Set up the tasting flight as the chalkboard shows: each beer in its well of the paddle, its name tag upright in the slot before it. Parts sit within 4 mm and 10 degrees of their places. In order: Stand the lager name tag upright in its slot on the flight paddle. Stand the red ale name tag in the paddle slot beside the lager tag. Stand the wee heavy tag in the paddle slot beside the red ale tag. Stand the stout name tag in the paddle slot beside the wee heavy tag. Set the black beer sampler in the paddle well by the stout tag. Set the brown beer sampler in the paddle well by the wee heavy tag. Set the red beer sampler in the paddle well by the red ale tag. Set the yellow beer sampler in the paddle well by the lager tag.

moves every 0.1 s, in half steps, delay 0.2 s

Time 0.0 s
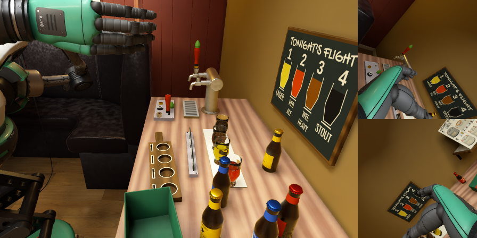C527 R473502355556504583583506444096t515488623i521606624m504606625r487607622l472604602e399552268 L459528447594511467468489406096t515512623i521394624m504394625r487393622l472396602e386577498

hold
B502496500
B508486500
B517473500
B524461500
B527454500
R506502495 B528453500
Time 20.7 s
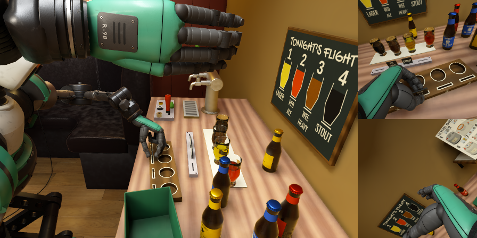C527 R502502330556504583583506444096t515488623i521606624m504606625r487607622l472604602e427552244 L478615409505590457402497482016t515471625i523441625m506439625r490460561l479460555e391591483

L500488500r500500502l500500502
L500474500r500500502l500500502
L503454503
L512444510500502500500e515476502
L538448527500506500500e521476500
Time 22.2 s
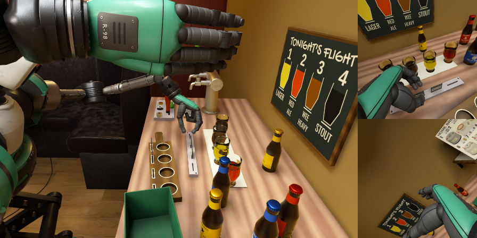C527 R502502330556504583583506444096t515488623i521606624m504606625r487607622l472604602e427552244 L511605433499590457400498499021t515471624i524435625m506436625r490460566l479461559e408587476

L501502501
hold
hold
L499510499
L500522500501500499500t500498500i500503500m500503500
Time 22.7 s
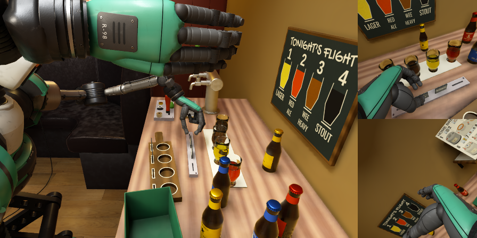C527 R502502330556504583583506444096t515488623i521606624m504606625r487607622l472604602e427552244 L513607434499590457400499500021t515471624i524435625m506436625r490460566l479461559e410587475

L500534500t500496500i500505500m500505500e491508502
L500536500i500505500m500505500e491508502
L500530500t500497500i500505500m500505500
L499520501t500497500i500505500m500505500
L500510500t500497500i500505500m500505500
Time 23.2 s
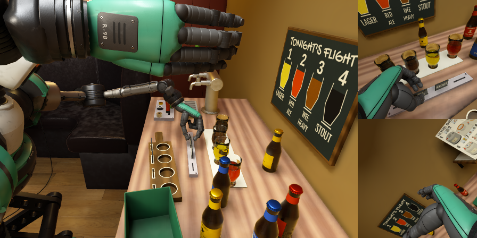C527 R502502330556504583583506444096t515488623i521606624m504606625r487607622l472604602e427552244 L513615434499591458400499500012t515467624i524441625m506441625r490460566l479461559e408590475

L500502500t499497501i500505500m500505500
Lt499497501i500506500m500505500
Lt500496500
Lt500494500
Lt500495499i499502499m500502499
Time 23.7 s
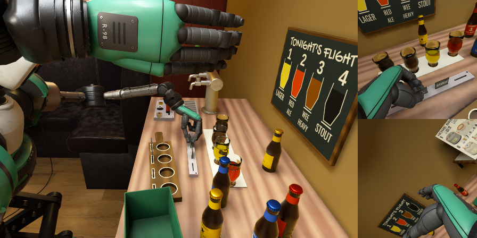C527 R502502330556504583583506444096t515488623i521606624m504606625r487607622l472604602e427552244 L513616434500591458400499500002t515464625i524447626m506448626r490460566l479461559e408590475

Lt501492498i499503499m500503498r500500498l500500498
Lt501493497i499504498r500500497
Lt501491497i499506498m500506498l501500497
Lr500500497
Lr500500497l501499498
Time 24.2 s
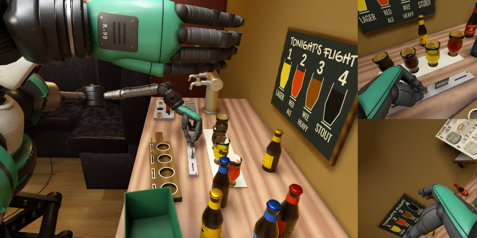C527 R502502330556504583583506444096t515488623i521606624m504606625r487607622l472604602e427552244 L513616434500591458400499500000t515462625i524448626m506448626r490460564l478461557e408590475

L500498500
L500492500
L499482499i499504499r500499498l500499498
L497466497
L492456491
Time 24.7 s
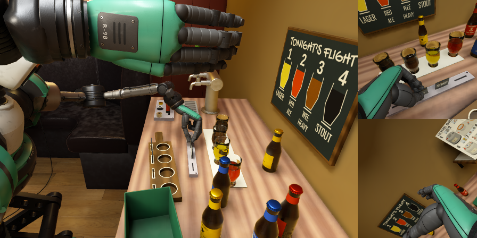C527 R502502330556504583583506444096t515488623i521606624m504606625r487607622l472604602e427552244 L513615434500591458400499499000t515463625i524449626m507449626r490460561l479460555e408590475

L475454466503498503500
L459458440504494507500
L448472423507492510500
L445486415507492510500
L443494414505492512500e514490495
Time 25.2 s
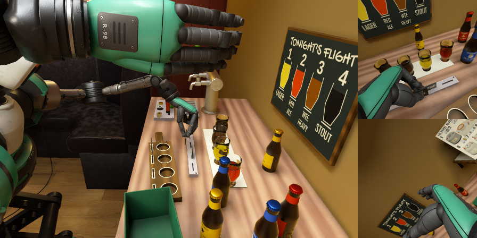C527 R502502330556504583583506444096t515488623i521606624m504606625r487607622l472604602e427552244 L505604423497592461400495495000t515463625i525450626m507449626r490459559l479459553e409586476

L445498415506492513500e520488490
L445506415506492513500
L445510415505492512500
L448516425504492510500
L458520439504494507500
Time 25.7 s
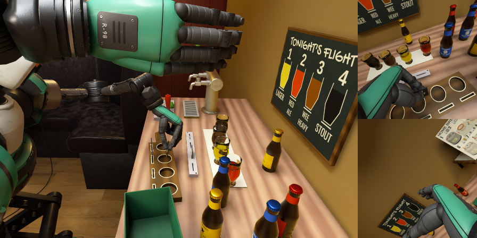C527 R502502330556504583583506444096t515488623i521606624m504606625r487607622l472604602e427552244 L491604402491593465402486488000t515463625i525450626m507449626r490459559l479459553e413585474

L472522458
L485520478501500504500
L495512491500500503500
L499504499
hold
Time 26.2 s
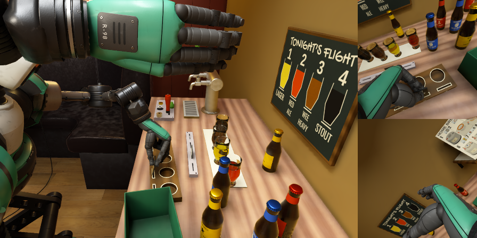C527 R502502330556504583583506444096t515488623i521606624m504606625r487607622l472604602e427552244 L482610390488594467403481484000t515463625i525450626m507449626r490459559l479459553e417587469

hold
hold
L501500501500498500500
L503502503
L503504503
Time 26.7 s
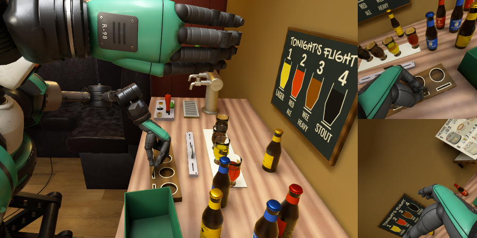C527 R502502330556504583583506444096t515488623i521606624m504606625r487607622l472604602e427552244 L482610390488594467403481483000t515463625i525450626m507449626r490459559l479459553e417587469

L501504501501500501500
L501506501
L501506499t502491498m499506497
L501506499500500497500
L499504499500500494500
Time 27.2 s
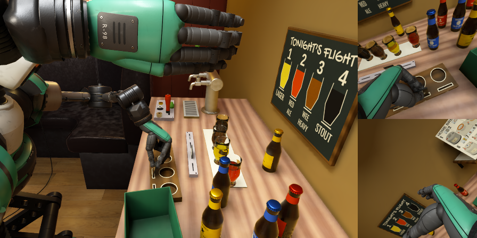C527 R502502330556504583583506444096t515488623i521606624m504606625r487607622l472604602e427552244 L483612390487594468403481483000t515463625i525450626m507449626r490459559l479459553e417588469

L494502497502500487500
L492504497502500482500
L492506500498498480500
L491508502494498481500e471508521
L491510505491500484500
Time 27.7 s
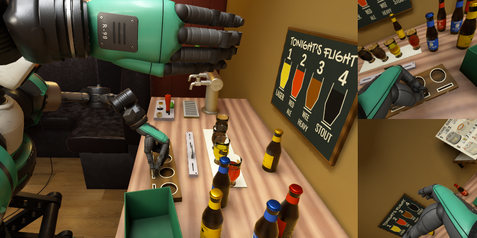C527 R502502330556504583583506444096t515488623i521606624m504606625r487607622l472604602e427552244 L482613390497595468402491483000t516463625i525450626m507450626r490459559l479459553e415589470

L493510507488500487500
L494508505486498488500
L496506504
L499502501497500497500
hold
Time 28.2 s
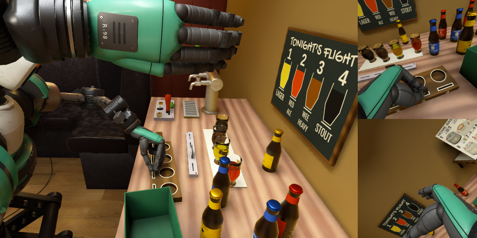C527 R502502330556504583583506444096t515488623i521606624m504606625r487607622l472604602e427552244 L481615391510591459402502482000t516463625i525450626m507450626r490459559l479459553e406592475

hold
Lt501493498i499502499m499503498
Lt500498500i500501500m500501500
Lt500501500i500499500m500499500
Lt500501500i501497501m500499500
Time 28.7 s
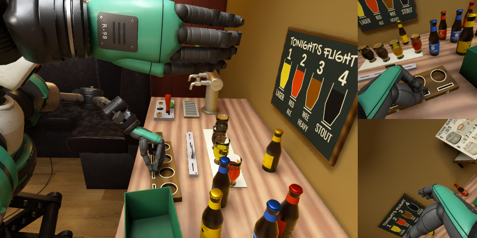C527 R502502330556504583583506444096t515488623i521606624m504606625r487607622l472604602e427552244 L481615391510591459402503482000t515464626i524450626m507449626r490459559l479459553e405593476

Lt500501500i500496501m500498500
Lt500502500m500497500
Lt500505499i500491500m500492499r500500501l500501501
Lt500508499i500486500m500488499r500501503l500501504
Lt500505499r500502503l500501504
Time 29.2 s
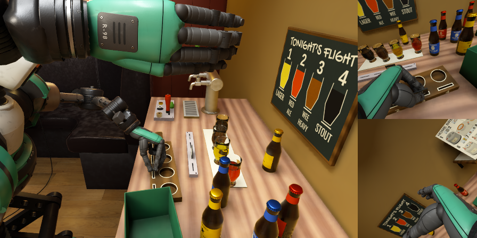C527 R502502330556504583583506444096t515488623i521606624m504606625r487607622l472604602e427552244 L481615391510591459402503482004t515467626i524449626m507447626r490459559l479459553e405593476

Lt500502499i500493499r500502503l500501504
L500498500t500499499r500500502
L500488500t500499500r500500502l500500502
L499476501t500499500
L499458501r500500502
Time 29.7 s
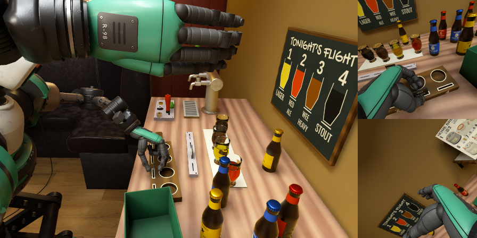C527 R502502330556504583583506444096t515488623i521606624m504606625r487607622l472604602e427552244 L481615391510591459402503482021t515471624i524436625m507435625r491461563l478461558e405593476

L504442504
L527442521501504501500
L552456542501510501500r499499501
L568474557500512503500
L573490563500512503500e504484502
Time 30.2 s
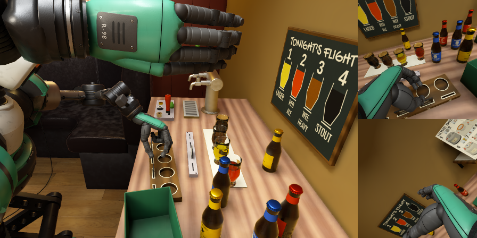C527 R502502330556504583583506444096t515488623i521606624m504606625r487607622l472604602e427552244 L485602394509591459401503484020t515471624i524436625m507435625r491460565l478461559e408588476

L573500563499512501500e507488499
L572508561499512501500
L568516557501510501500
L561520552501508501500
L542524537500506500500
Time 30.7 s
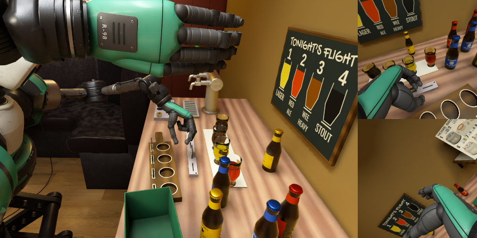C527 R502502330556504583583506444096t515488623i521606624m504606625r487607622l472604602e427552244 L506602412501591458400500496020t515471624i524436625m507435625r490460566l478461559e412585474

L524522521
L508514509
L501504501501500499500
hold
hold
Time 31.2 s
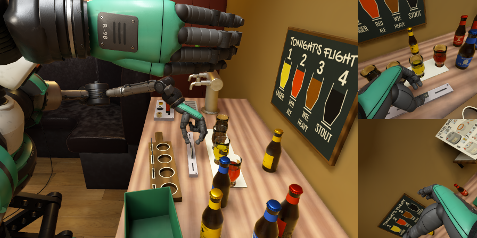C527 R502502330556504583583506444096t515488623i521606624m504606625r487607622l472604602e427552244 L513607418500591458400499499020t515471624i524436625m507435625r490460566l478461559e414586472

hold
hold
hold
hold
hold
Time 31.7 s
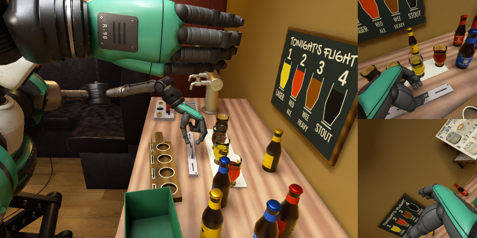C527 R502502330556504583583506444096t515488623i521606624m504606625r487607622l472604602e427552244 L513607418500591459400500499020t515471624i524436625m507435625r490460566l478461559e414586472

L500500500
L500510500
L500522500499502501500t500497500i500502500m500503500
L500532500t500495500i500504500m500505500
L500536500i500504500
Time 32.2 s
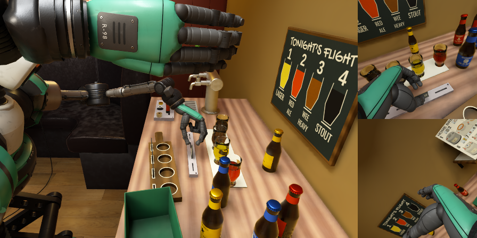C527 R502502330556504583583506444096t515488623i521606624m504606625r487607622l472604602e427552244 L513608418500591459400500500020t515471624i524436625m507435625r490460566l478461559e414587472

L500530500t500495500i500505500m499505500
L500520500t500496500i500505500m500505500
L500510500t500496500i500505500m500505500
Lt500496500i500505500m500505500
Lt500496500i500505500m500505500
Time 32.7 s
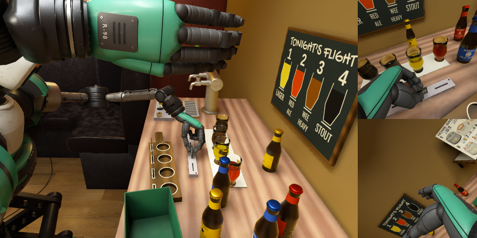C527 R502502330556504583583506444096t515488623i521606624m504606625r487607622l472604602e427552244 L513616418499591458400499500006t515464624i524443625m506443625r490460566l478461559e413590472

Lt500495500i500505500m500504500
Lt500497499i499501499m500501499
Lt500493497i499501498m499502498r500500497l501500498
L500494500i499501499
L500486500t501492498i499505499m500505498r500500497l501500497
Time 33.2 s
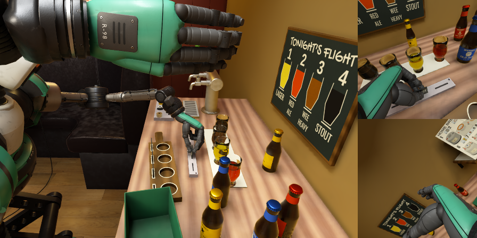C527 R502502330556504583583506444096t515488623i521606624m504606625r487607622l472604602e427552244 L513616418499591458400499500000t515462625i524447626m507447626r490460566l478461559e413590472

L499470499r500500497
L497454497500498500500l500500498e507476505
L487440480500496503500
L471434453503496506500i499504499r500499498l500499498
L458444430505494509500
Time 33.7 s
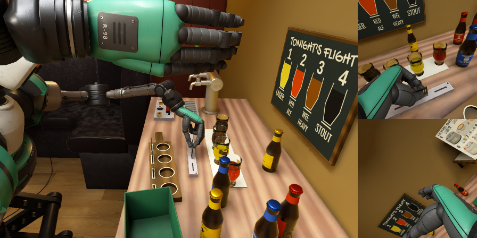C527 R502502330556504583583506444096t515488623i521606624m504606625r487607622l472604602e427552244 L512607416499591458400498499000t515461625i524447626m507447625r490460561l479460555e414586473

L449464414507492510500
L445482407508492512500
L444496405508492512500
L445508407505490512500e534488469
L445520407505492512500
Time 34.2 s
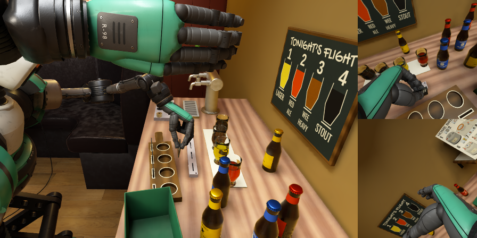C527 R502502330556504583583506444096t515488623i521606624m504606625r487607622l472604602e427552244 L500598396494593463401491492000t515461625i524447626m507447625r490459560l478459554e419582469

L450528416507494510500
L457540429505494509500
L470542449503496506500
L484534474501498504500
L495522491
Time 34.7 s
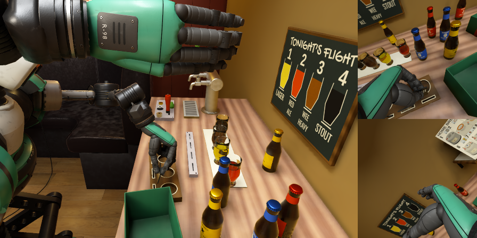C527 R502502330556504583583506444096t515488623i521606624m504606625r487607622l472604602e427552244 L486607373488594467403482484000t515461625i524447626m507447625r490459560l478459554e429582458

hold
hold
hold
L499502501497500503500
L500506503494500505500
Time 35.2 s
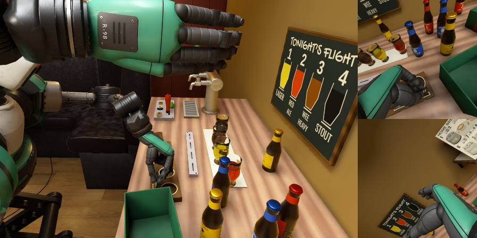C527 R502502330556504583583506444096t515488623i521606624m504606625r487607622l472604602e427552244 L485610372487594468403481484000t515461625i524447626m507447625r490459560l478459554e429584457

L500508503493500507500
L501506501
L501504499
L500504497500500497500
L497504497502500490500
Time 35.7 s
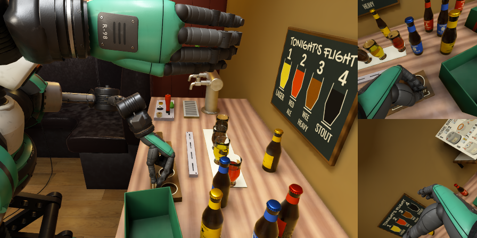C527 R502502330556504583583506444096t515488623i521606624m504606625r487607622l472604602e427552244 L485611372484592464404477485000t515461625i524447626m507447625r490459560l478459554e428585458

L493504498504500483500
L490506498501500480500
L490510501495498480500
L501498499500500503500
L504496496
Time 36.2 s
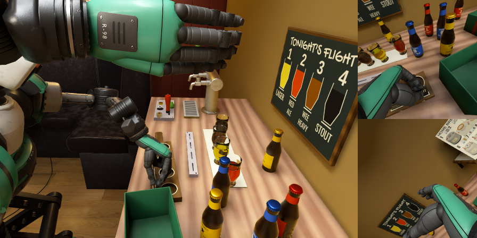C527 R502502330556504583583506444096t515488623i521606624m504606625r487607622l472604602e427552244 L484612372496593464402489484000t515461625i524447626m507447625r490459560l478459554e426587460

hold
L500500500501500499500
L499496501
hold
hold
